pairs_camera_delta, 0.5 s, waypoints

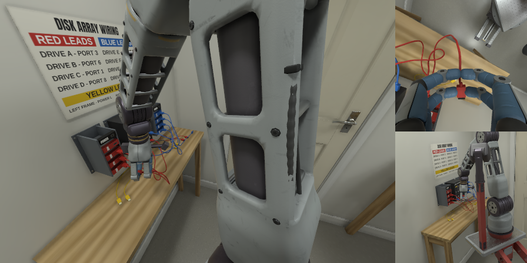R -194 154 511, -8 86 50, 19 50 -84, 0, tips 19 -7 130, 18 6 129, -18 14 130, -18 -14 130. Base. Camera 1414, 0 -86 -51

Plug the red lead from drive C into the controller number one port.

position x=+20 y=-77 z=+64 rotation rx=-0.2 ry=+16.0 rz=+9.5 thumb thumb_x=+0 thumb_y=+17 thumb_z=-13 index index_x=+0 index_y=-24 index_z=-20 middle middle_x=+0 middle_y=-26 middle_z=-19 ring ring_x=+0 ring_y=+26 ring_z=-19 | base forward=+0 left=+0 turn_left=+0.0
